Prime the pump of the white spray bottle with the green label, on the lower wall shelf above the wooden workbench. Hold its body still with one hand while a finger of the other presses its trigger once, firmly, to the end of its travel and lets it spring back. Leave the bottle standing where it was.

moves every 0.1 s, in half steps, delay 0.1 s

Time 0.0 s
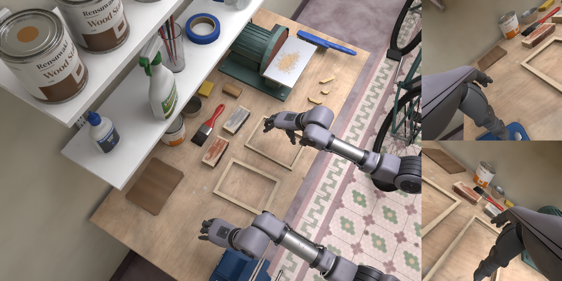C564 R558797403500600500415500553096t515488623i526605624m505606625r484606622l460602603e643746342 L502796311500600500585500447096t515512623i526395624m505394625r484394622l460398603e596748265

hold
Lt507496501i500497499m500499500
Lt537474501i501491496m500491499r500496499
Lt557443487i503475486m500478495r499486495l499495497
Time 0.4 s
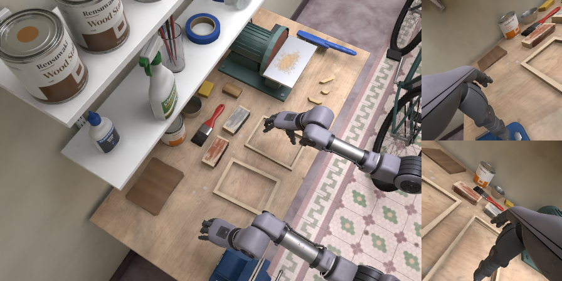C564 R558797403500600500415500553096t515488623i526605624m505606625r484606622l460602603e643746342 L502796311500600500585500447096t517511624i526394624m505394625r484394622l460398603e596748265

Lt548419466i504468477m500462483r497472485l498490493
Lt508414454i503472476m500466480r497470480l496484486
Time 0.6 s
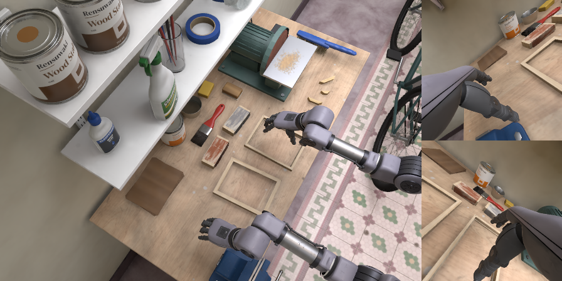C564 R558797403500600500415500553096t515488623i526605624m505606625r484606622l460602603e643746342 L502796311500600500585500447088t554486623i527384620m505382624r483388620l460397602e596748265

Lt484442465i502486486m500480484l496484484
Lt480472484i500496496m500492492r499491492l498493493
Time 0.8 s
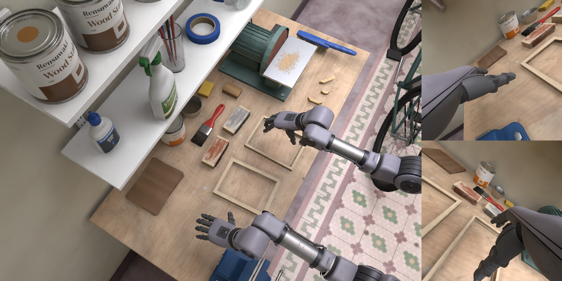C564 R558797403500600500415500553096t515488623i526605624m505606625r484606622l460602603e643746342 L502796311500600500585500447052t580427592i529363605m505355610r481366608l458388596e596748265

Lt491493497i500501501m500499499l499497497
Lt495506506i497525519m500521515r501511509l500501501
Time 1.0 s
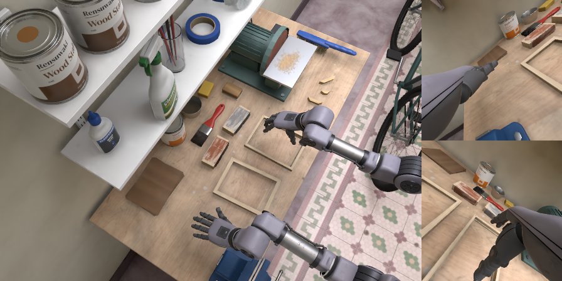C564 R558797403500600500415500553096t515488623i526605624m505606625r484606622l460602603e643746342 L502796311500600500585500447031t563401576i530360602m505348603r480358600l456381589e596748265

Lt492521512i494559528m500575519r505553521l505524513
Lt482534511i492579519m500600483r508591498l514564508
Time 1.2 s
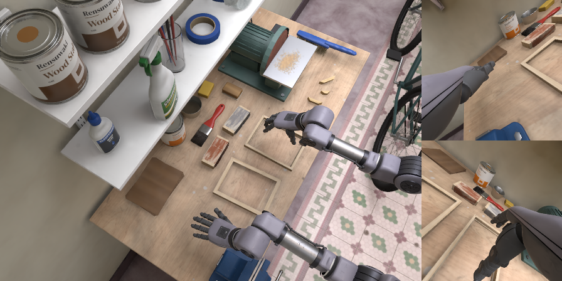C564 R558797403500600500415500553096t515488623i526605624m505606625r484606622l460602603e643746342 L502796311500600500585500447025t560401578i529367608m505354609r480360603l456381590e596748265

Lt470543501i494564504m500576454r507583457l515573478
Lt472535495m500530456r503544451l509549457
